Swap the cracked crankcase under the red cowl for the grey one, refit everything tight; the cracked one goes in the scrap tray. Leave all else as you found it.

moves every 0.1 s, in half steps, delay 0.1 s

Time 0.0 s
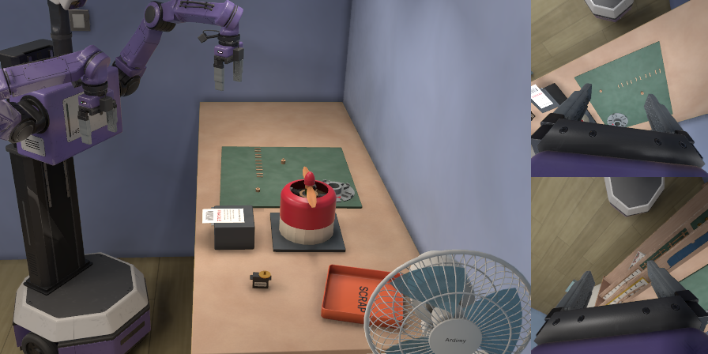C527 R385687683500600500550500587094e309649651 L473669749500600500550500587094e412629805

hold
R500496500 L500494500
R500482500e500484500 L500482500e500482500
R500464500e500464500 L500464500e500464500
R500446500e500446500 L500446500e500448500
R498432501e499438503 L498432501e501442497
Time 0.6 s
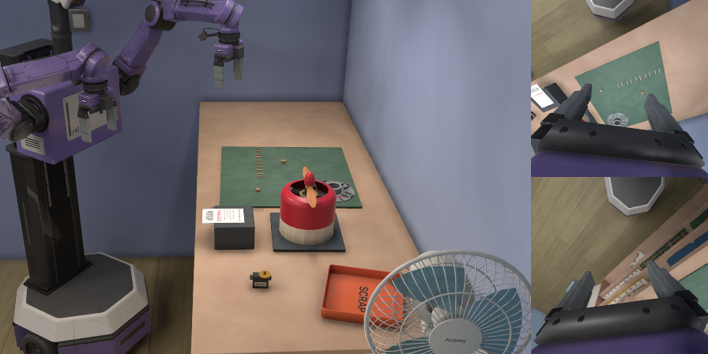C527 R385684683500600500550500587094e309644651 L473665749500600500550500587094e412625805

R498432501e499436503 L498432501e501442497
R500436500e499438503 L500436500e499442498
R500440500e501440502 L500440500e500442500
R500442500e500442500 L500442500e500442500
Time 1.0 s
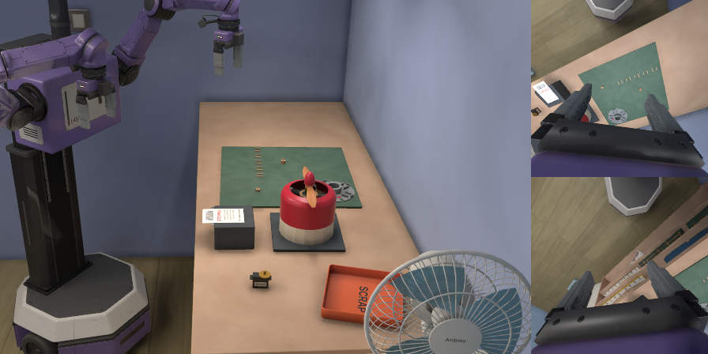C527 R384673683500600500550500587094e308634652 L473655749500600500550500587094e412616805

R500446500e501444497 L500446500e501442502
R500458500e500452496 L500458500e500444504
hold
hold
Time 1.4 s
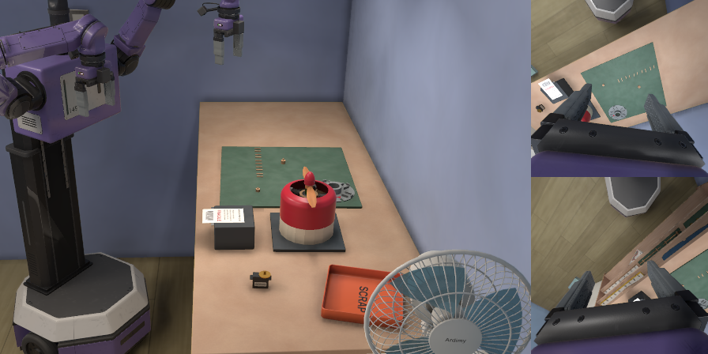C527 R384665683500600500550500587094e309626651 L473647749500600500550500587094e413607805

hold
hold
L498508520500508500460
L495518544500516500460
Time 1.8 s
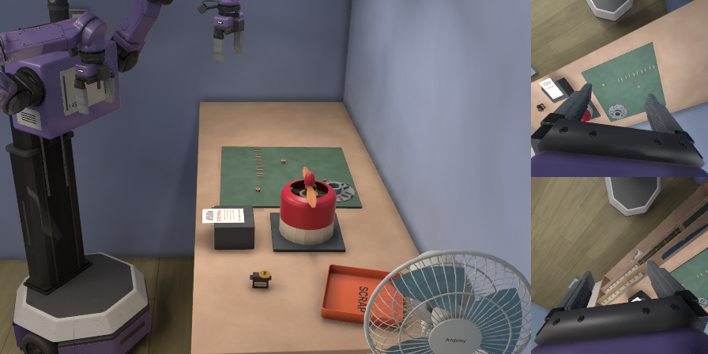C527 R385665683500600500550500587094e308626651 L473646749500600500550500586089e412607806

L495532579500528500460
L494544607500538500482
L494554626500546500500
L492558634500550500500
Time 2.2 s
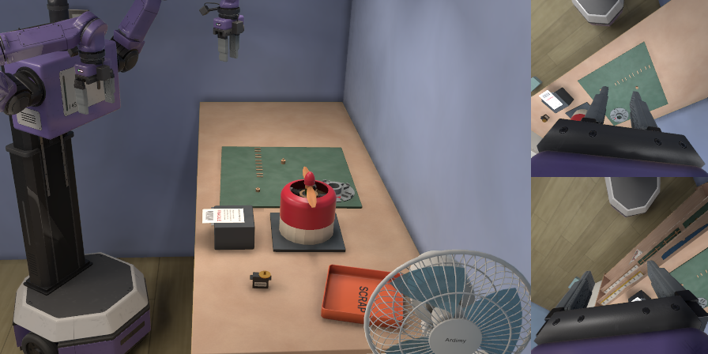C527 R385665683500600500550500587094e309626651 L472653764500600500565500576040e411604821

L491560637501552502500e495524641
L488560636501552502500e500544645
L490562635501552502500e524586662
L490562635501552502500e538630672
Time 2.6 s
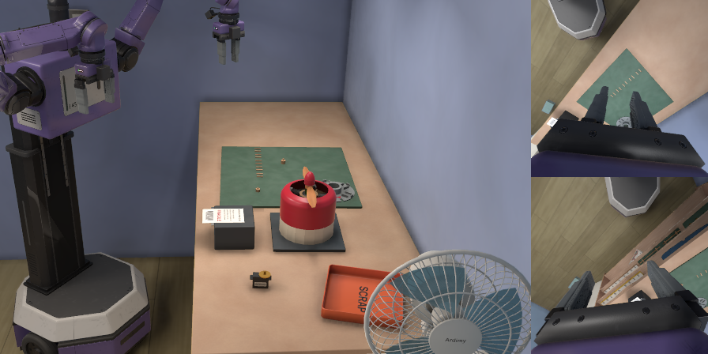C527 R384665683500600500550500587094e309626651 L470662785500600500584500554040e411610844

L492562636500550500500e544670666
L495562639502550499500e536692643
L495562639502550499500e521704617
L493558633502548499500e508694586
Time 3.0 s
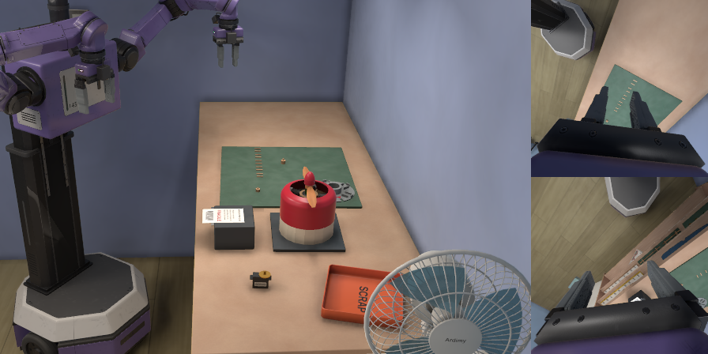C527 R385665683500600500550500587094e308626651 L469672807500600499596501528040e417639869

L494546607502538499500e497652555
L498534577503526501500
L499522551503518501500
L499516538503514501500
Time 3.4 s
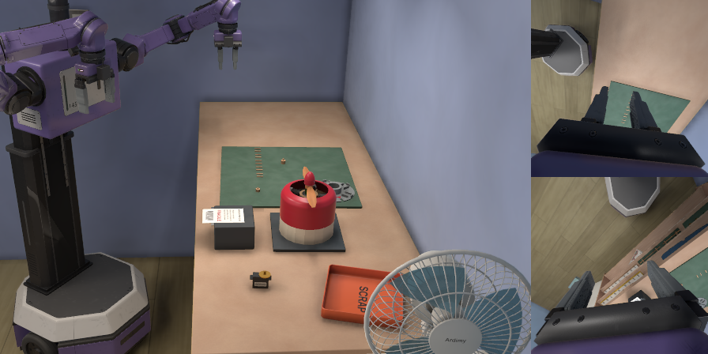C527 R385665683500600500550500587094e308626651 L468678821500600499599500510040e416660877

L498514533503512501500
L498516533502512499500
L498516533500512500500
L499516535500512500500
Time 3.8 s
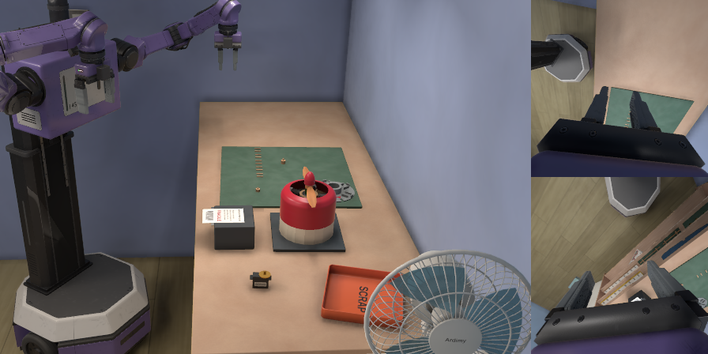C527 R385665683500600500550500587094e308626651 L468681826500600499600500503040e415667878

L497524555501518502500
L495536584503530501500
L494540594502534499500
L494534586502530499500
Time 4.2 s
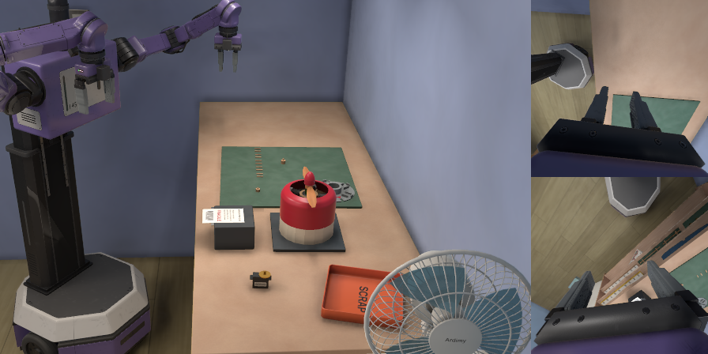C527 R385665683500600500550500587094e309626651 L467686837500600500599500490040e409671882

L496522558500520500500
L498512529
hold
hold
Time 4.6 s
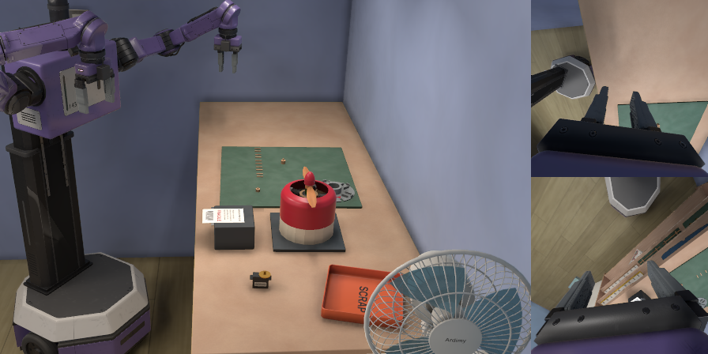C527 R385665683500600500550500587094e309626651 L467689844500600499598500481040e404673884

hold
hold
B500500499
L500500500 B500500495
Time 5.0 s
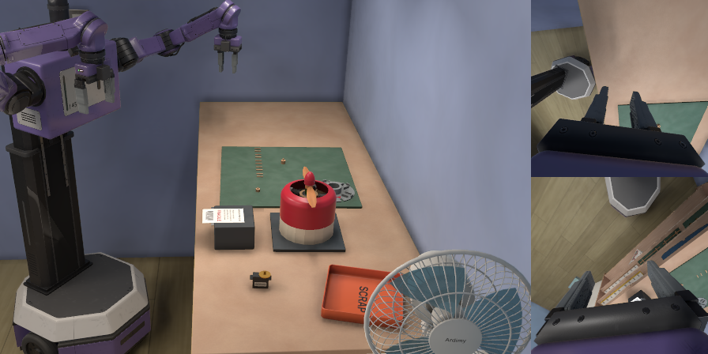C527 R385665683500600500550500587094e308626651 L467689844500600500598500481040e404673884

B500500487
B500500478
B500500469
L501498497 B500500461
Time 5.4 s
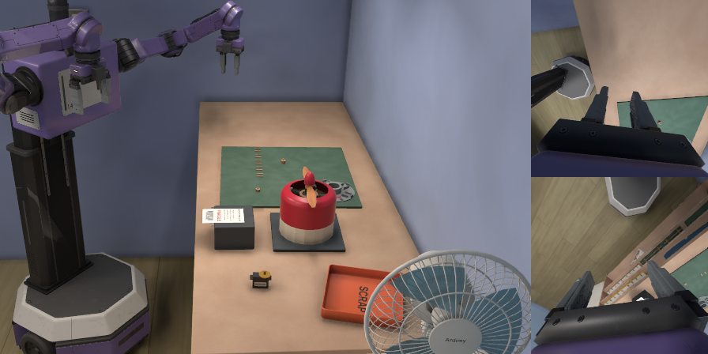C527 R380665680500600500554500584094e302626653 L471689837500600500597500476040e410674879

R497500499 B500500453
L501500497 B500500447
B500500441
L499500498 B500500435
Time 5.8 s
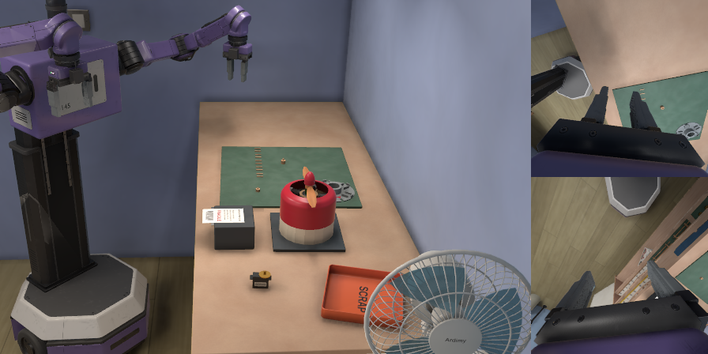C527 R365665674500600500566500575094e284626658 L479689814499600500592500462040e425673866

R499500499 B500500428
B500500424
L500498497 B500500420
B500500417
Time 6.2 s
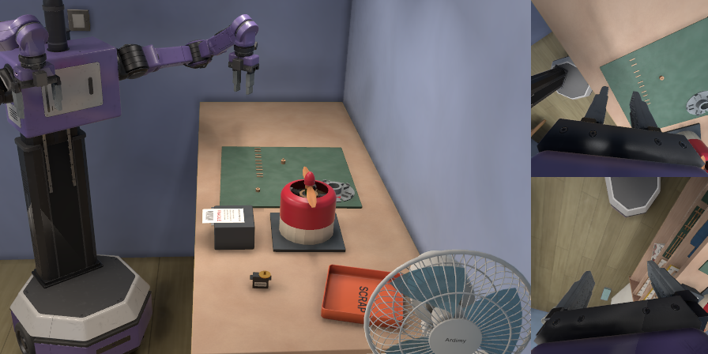C527 R343665668500600500581500559094e260626670 L484689781499600500582500443040e443673843

B500500414
B500500413
R497498501 B500500413
B500500413
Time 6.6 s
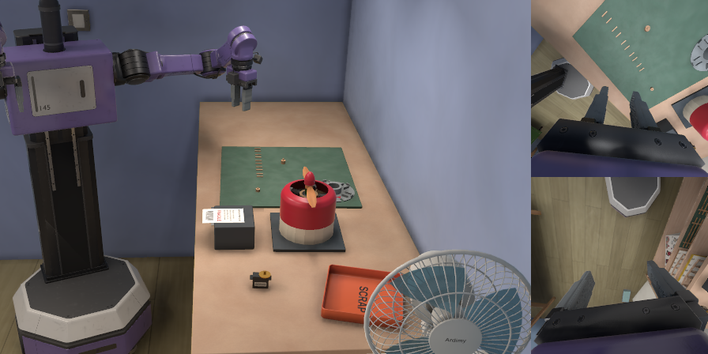C527 R316665668500600500593500538094e237626690 L481689742499600500565500424040e457673812

B500500413
B500500415
R500500500 B500500418
B500500422
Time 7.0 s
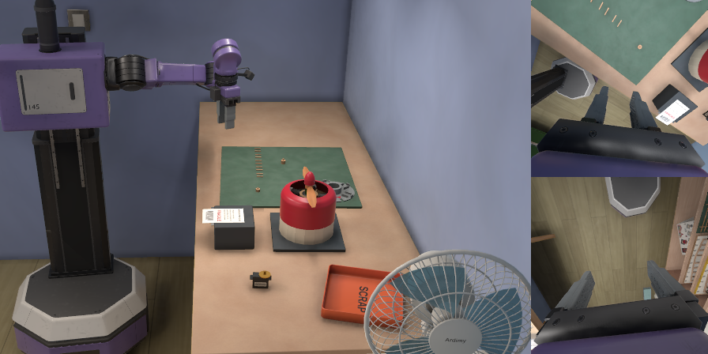C527 R291665674500600500599500514094e219626715 L469689706499600500545500411040e462673780

B500500426
L500500502 B500500432
B500500437
R502500500 B500500444
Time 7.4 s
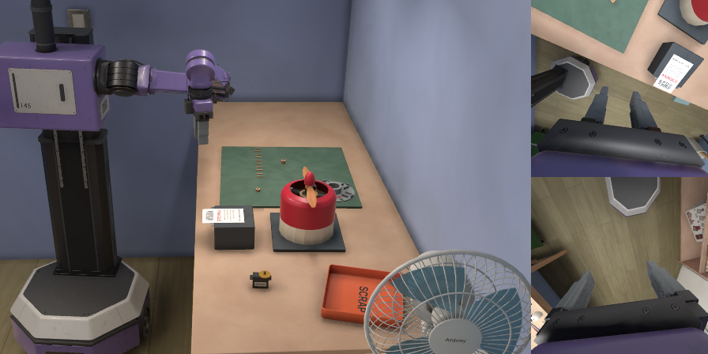C527 R272665683500600500600500494094e210626737 L453689679500600500526500404040e461673753

B500500450
L502500502 B500500458
B500500466
B500500474
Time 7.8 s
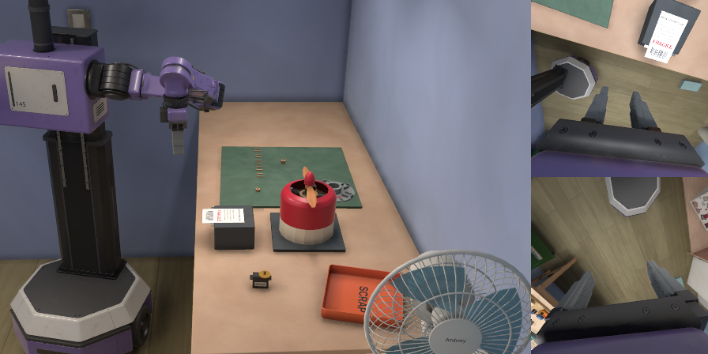C527 R261665691500600500598500481094e206626753 L440689664500600500514500401040e457673736

B500500482
R502500500 L502500502 B500500491
B502500499
B506500506
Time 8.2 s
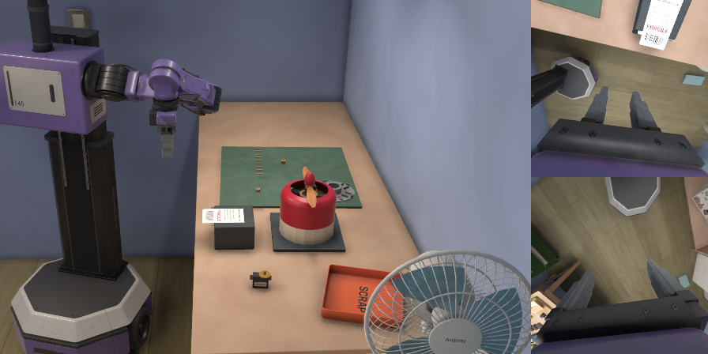C527 R258665693500600500598500478094e206626756 L437689661500600500511500401040e456673732

B512500512
B519500518
B526501523
R501500494 L500502498 B532501529
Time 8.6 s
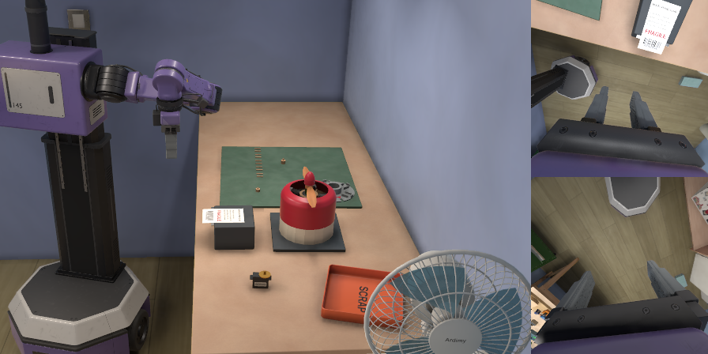C527 R261665683500600500598500482094e205626744 L440688659500600500515500401040e456673731

R501500496 B537501534
B543501538
L502500500 B548502544
B553502549
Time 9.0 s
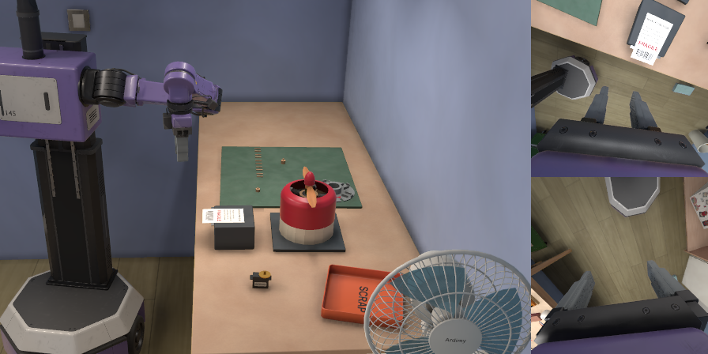C527 R268664659500600500600500493094e206626714 L449688655500600500526500403040e457673728

R502502496 B558503552
L502502500 B562503555
B566504559
B569504561
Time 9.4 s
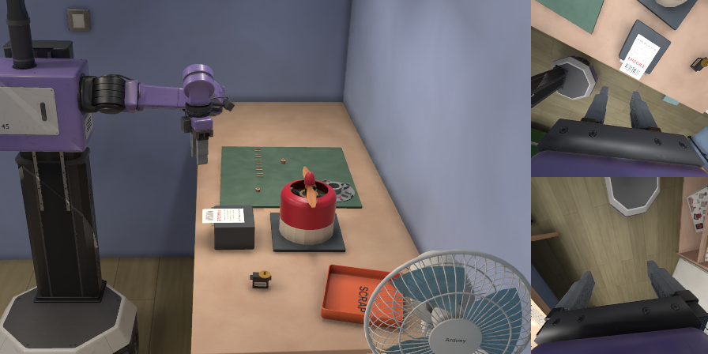C527 R283665626500600500600500509094e214626670 L462689651500600500541500409040e459673725

B572504563
B574504565
B575505568
B576505569
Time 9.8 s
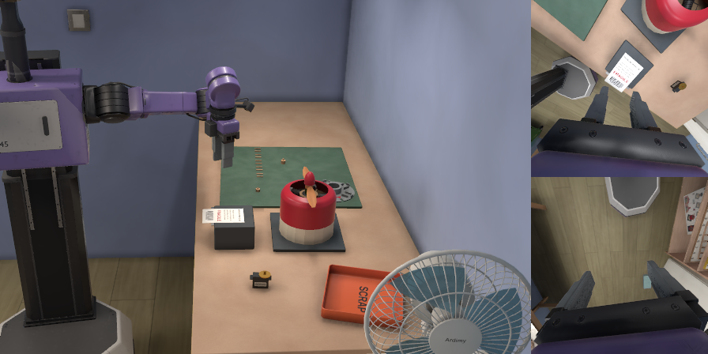C527 R308665590500600500596500528094e231626620 L479689649500600500557500418040e462674720

B577505568
B577505568
L502500501 B577505569
B576505567
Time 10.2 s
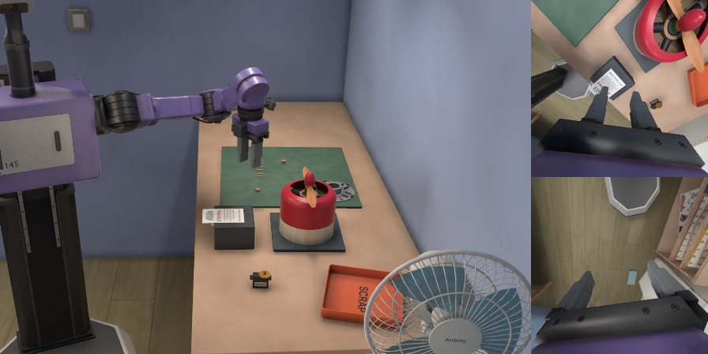C527 R341665558500600500589500547094e260626572 L497689650500600500573500431040e465674717

B574505565
B572505564
B569505561
R500498503 B566504557
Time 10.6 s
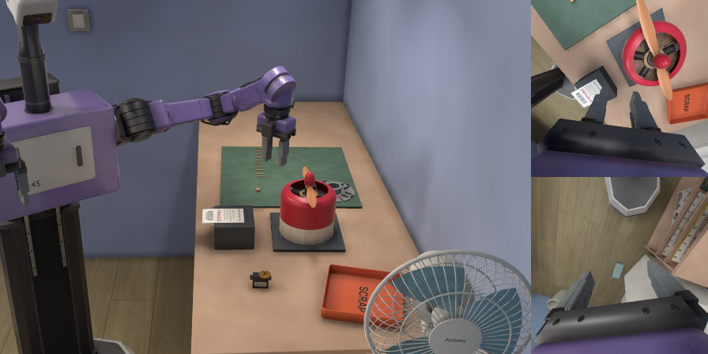C527 R378665534500600500578500562094e295626533 L513689654500600500584500446040e469673714

B562504554
B558504550
B553503547
L499500501 B549503541
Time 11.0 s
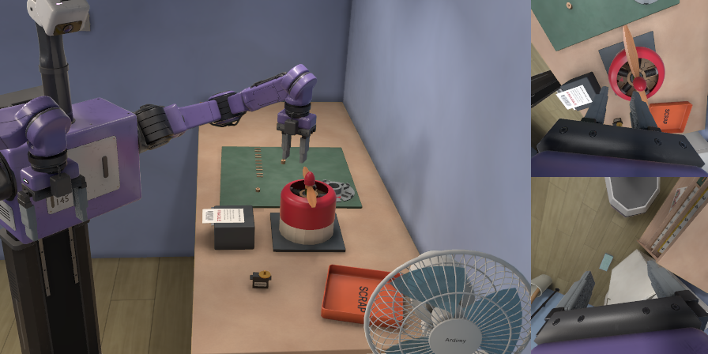C527 R410665520500600500568500574094e329626506 L526689659499600500592500460040e473673712

B544502537
B538502532
B531502526
L498498501 B526501521
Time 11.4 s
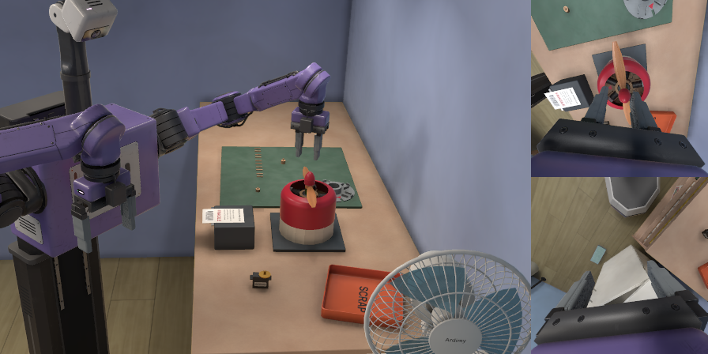C527 R433665514500600500559500580094e354626492 L534689664499600500595501470040e476673711

R494498502 B520501514
L499498498 B513501508
B506501505
hold
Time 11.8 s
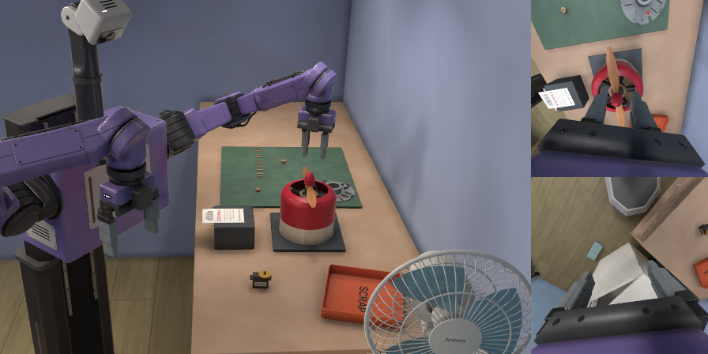C527 R441665512500600500557500582094e362626487 L537689665499600500596501472040e478673710

hold
hold
hold
hold
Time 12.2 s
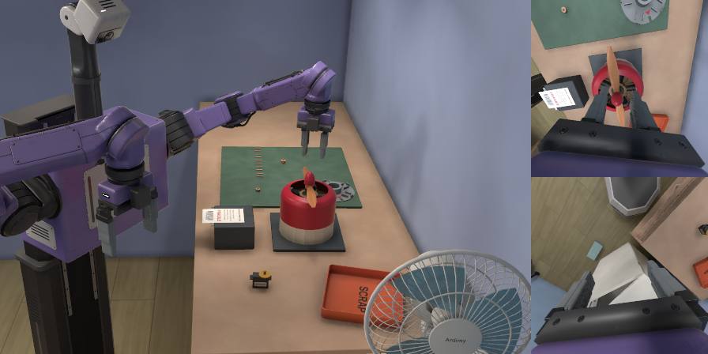C527 R440665512500600500557500582094e362626487 L537689665500600500596500472040e478673710

hold
hold
hold
hold
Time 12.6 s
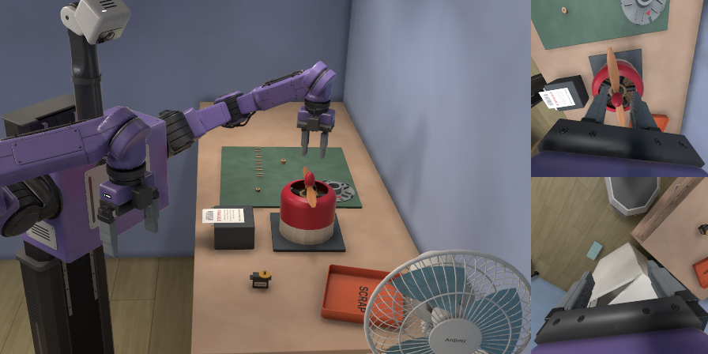C527 R441665512500600500557500582094e362626487 L536689666500600500596500473040e478673710

hold
E503501
E520505
E550512
E585521
E614528
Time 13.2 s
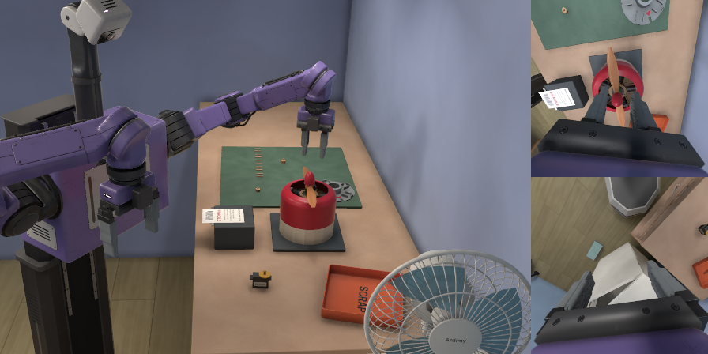C527 R441665512500600500557500582094e362626487 L536689666500600500596500473040e478673710

E627532
E623531
E600525
E565516
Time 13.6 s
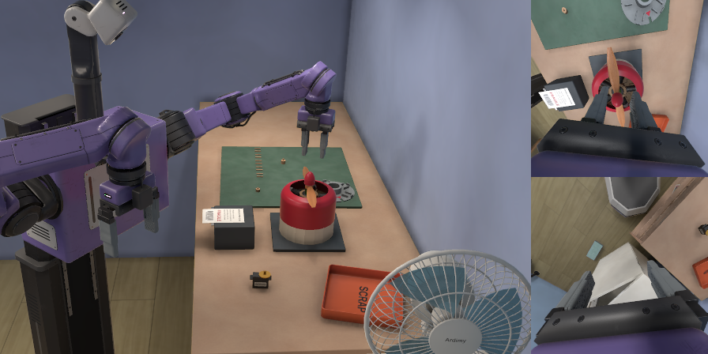C527 R441665512500600500557500582094e362626487 L537689666500600500596500473040e478673710

hold
hold
hold
hold
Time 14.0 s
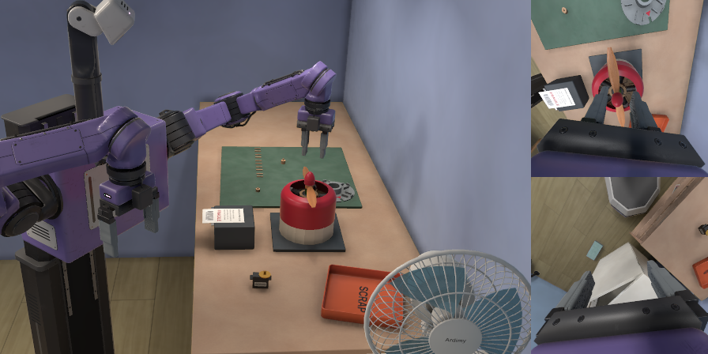C527 R441665512500600500557500582094e362626487 L537689666500600500596500473040e478673710

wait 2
L498502489500526500500
L496504479500552500500e502494500
L491508468500578500500e504490499
L490508464500588500500e504490499
